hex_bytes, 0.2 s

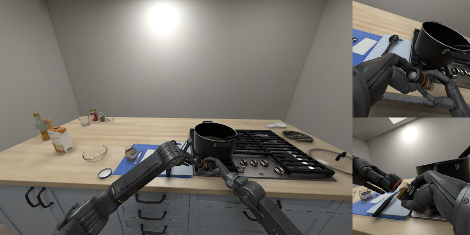R 134 422 443, -81 43 40, 19 -45 87, 36, tips 15 16 104, 17 64 105, 3 63 105, -11 63 102, -23 62 92. L 88 386 439, 78 62 9, 31 -25 -92, 31, tips 12 -17 104, 18 -63 105, 3 -59 106, -10 -54 102, -23 -56 92. Camera 543, 0 36 93, 100 0 0

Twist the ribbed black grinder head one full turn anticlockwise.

7FF8007FF800800800BEC8008008008008008008008008008008008008008008007F07FF81C81A8092D0CCE800800800800800800800800800800800800800800800
